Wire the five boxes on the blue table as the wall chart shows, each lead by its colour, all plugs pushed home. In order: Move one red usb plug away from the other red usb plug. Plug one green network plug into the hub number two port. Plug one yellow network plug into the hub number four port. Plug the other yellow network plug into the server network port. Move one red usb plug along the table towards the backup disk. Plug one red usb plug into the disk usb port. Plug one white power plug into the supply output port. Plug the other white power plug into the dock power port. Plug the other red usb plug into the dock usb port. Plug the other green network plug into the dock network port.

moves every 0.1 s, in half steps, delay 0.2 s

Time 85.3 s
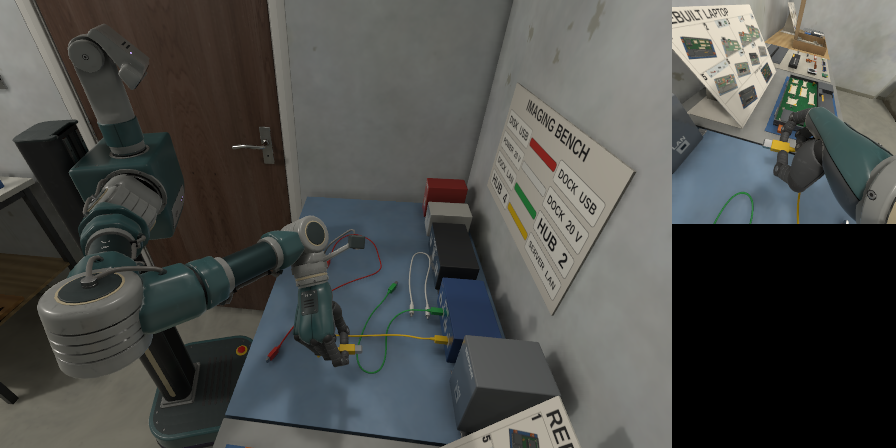C536 R503636338542590487480495402003t517533607i523558609m506545563r490543555l478541551e430577316

R598562499e566520546
R591568500501496497500e564536547
R577574499501496497500e556538545
R560570501
R538552502
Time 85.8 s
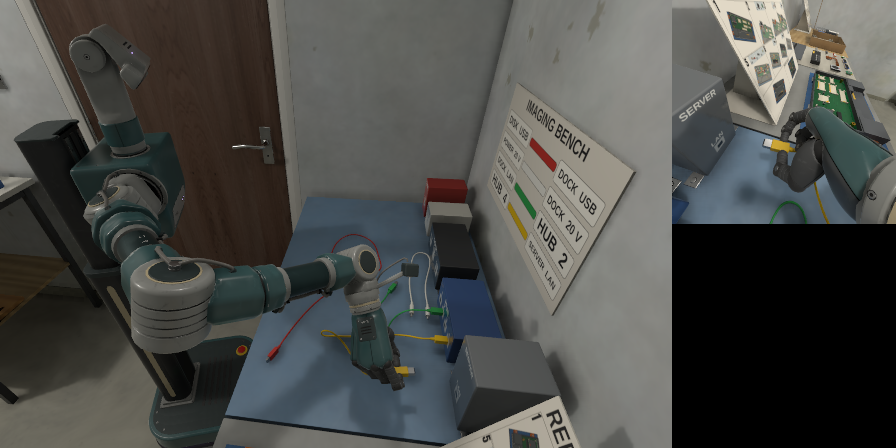C536 R528651337542590488483494402003t518533607i523558609m506545563r490543555l478541551e446582326

R518528504t504514493
R505510502
Rt504510495i498489493
Rt502506497i497492495
Rt501507497
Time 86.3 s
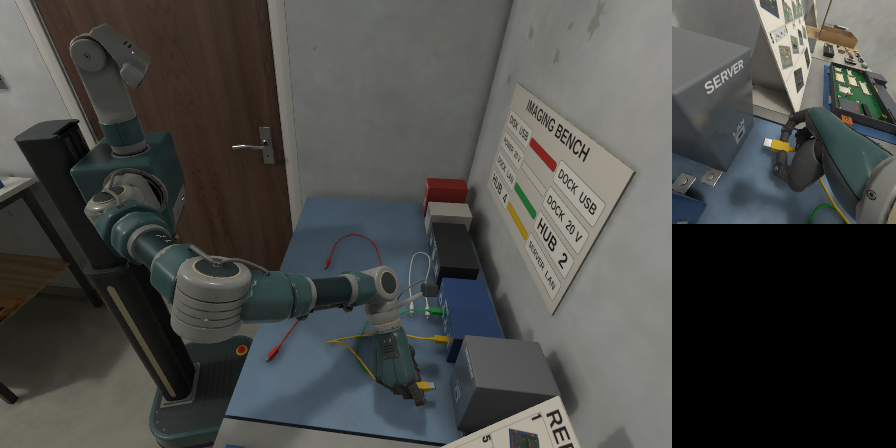C536 R537662336543590488485495401003t519533607i523558609m506545563r490543555l478541551e453587333

Ri499493496
hold
hold
hold
R503498501500498500500
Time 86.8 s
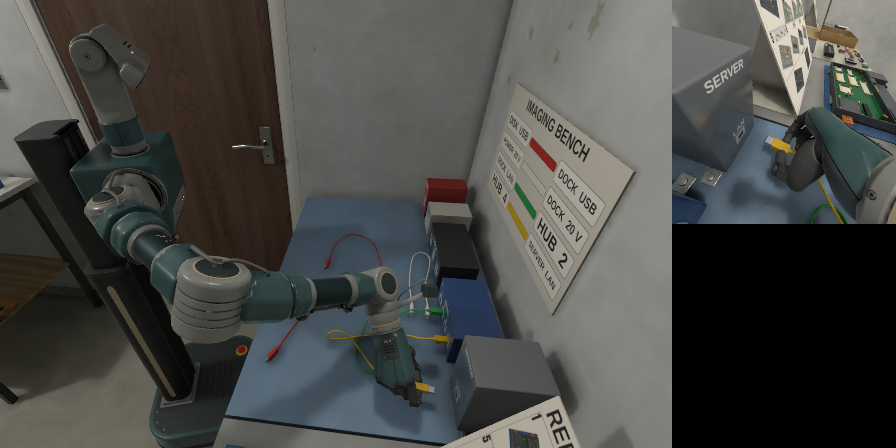C536 R537662336543590488485495401004t520533607i518558609m506545563r490543555l478541551e453587333

R511500499498494501500
R520502498498490501500
R526504497499486503500
R528502496499486503500
R526500497499488503500
R520498498
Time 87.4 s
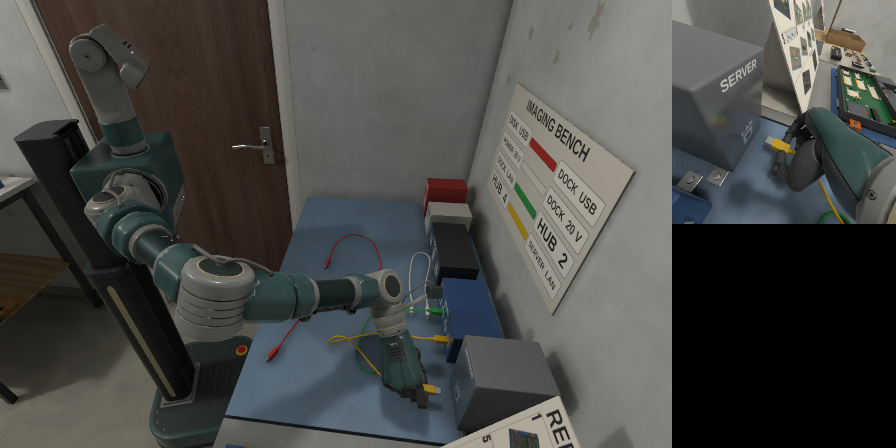C536 R541663336542590491491494401004t520533607i518558609m506545563r490543555l478541551e454588334

R511498499
hold
hold
Rt499507496
hold
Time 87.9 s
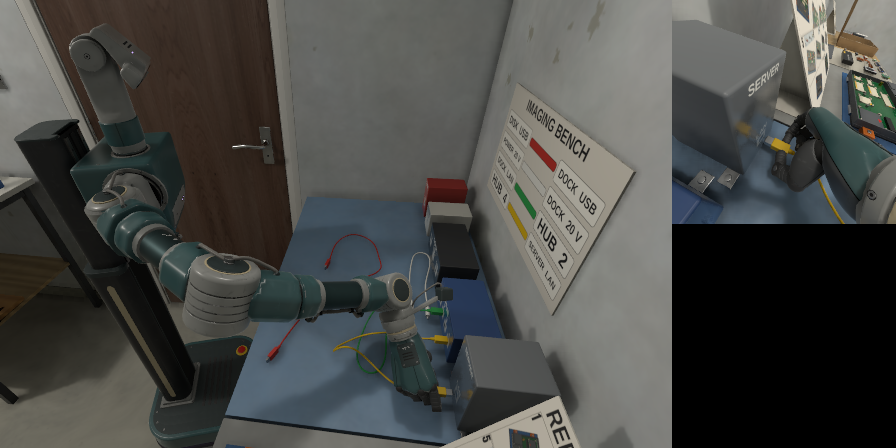C536 R546664335542591493496494400004t520533607i518558609m506545563r490543555l478541551e456588336

hold
hold
hold
R501498502499498498500
R504500500
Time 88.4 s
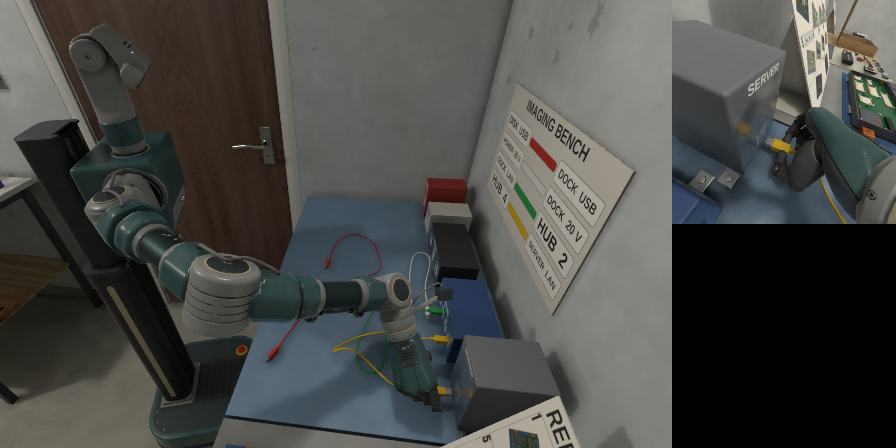C536 R545664335542591493496494400004t519533607i518558609m506545563r490543555l478541551e456588336

R506500499499500498500
R506500499
R507498501
R504498500
R505498502
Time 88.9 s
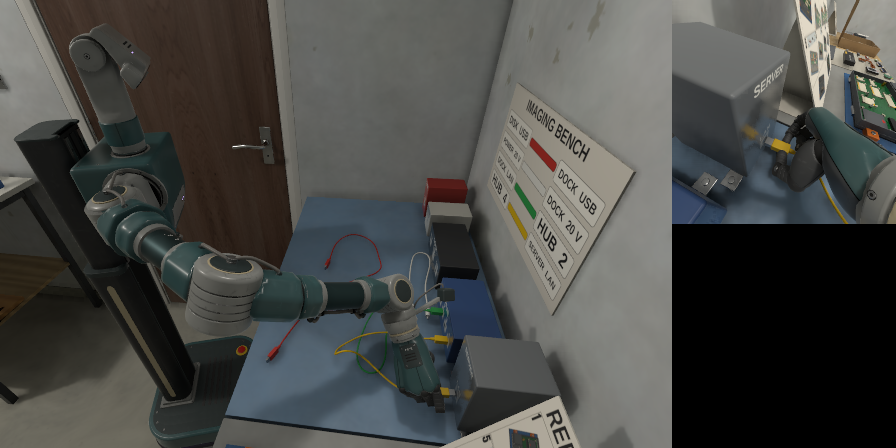C536 R547664335543590492497493400004t519533607i518558609m506545563r490543555l478541551e456589336

R507498501
R509498500
R510496501t500508496i502491496
Rt501509496i502490495
Rt501511495i502489494
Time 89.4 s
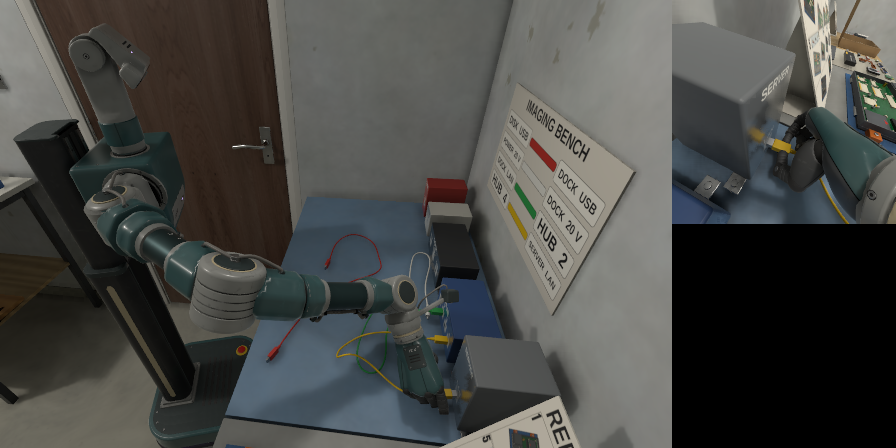C536 R549664334542590492496493400004t517533607i518558609m506545563r490543555l478541551e457589338

R502498504t502512494i502488493
Rt502513493i503486492
Rt502514493
Rt503519489i504481488
R501496506t503520489i504480487
R504496507t503520488
R507496508i504480486
R510496506
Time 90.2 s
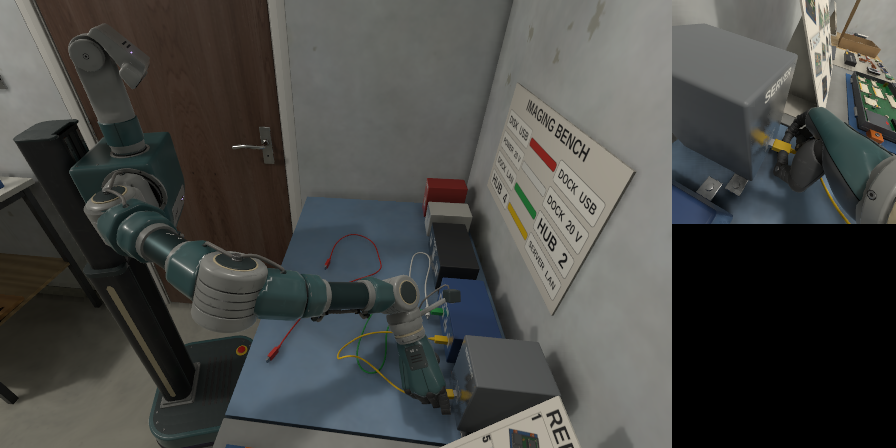C536 R549664334542590492496493400004t517534607i519559609m506545563r490543555l478541551e458589338

R512496505
R515496506
R515496506
R516496505
R516496505501498497500
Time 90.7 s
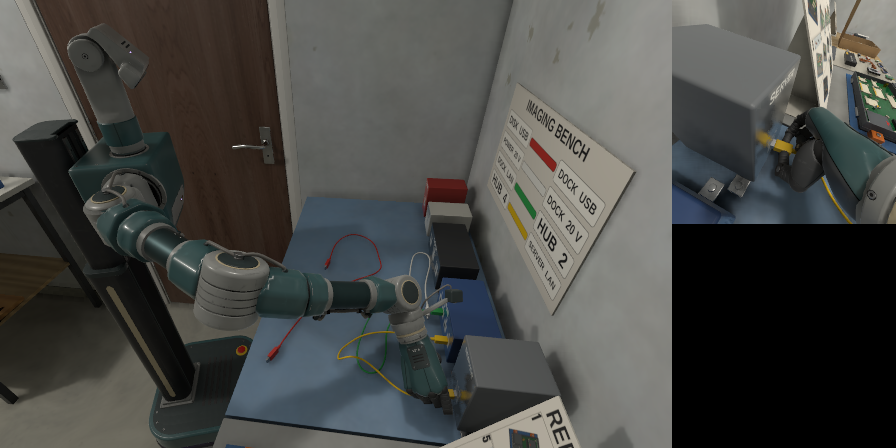C536 R550664334542590492496493400004t515534606i518559609m506545563r490543555l478541551e459590339

R516496505
R516494505
R516494505
R518492504
R517492502
